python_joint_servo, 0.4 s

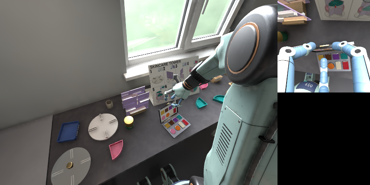R joints 38 9 117 39 46 58, 379 -187 152, 29 22 -93, -50 -80 -34, 42, tips 0 -29 146, 25 15 147, -25 15 146. Torso joints 166. Base. Camera 54 176 669, 64 -29 -71, -41 -91 0
arm.servo_j([0.656, 0.160, 2.047, 0.687, 0.801, 1.016])
arm.gripper.move(0.042)
arm.move_thumb(0.000, -0.029, 0.146)
arm.move_index(0.025, 0.015, 0.147)
arm.move_middle(-0.025, 0.015, 0.146)
torso.move(0.166)
base.move(0.000, 0.000, 0.000)

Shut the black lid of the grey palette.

arm.servo_j([0.658, 0.186, 2.044, 0.765, 0.809, 1.272])
arm.move_thumb(0.000, -0.029, 0.147)
arm.move_index(0.025, 0.014, 0.147)
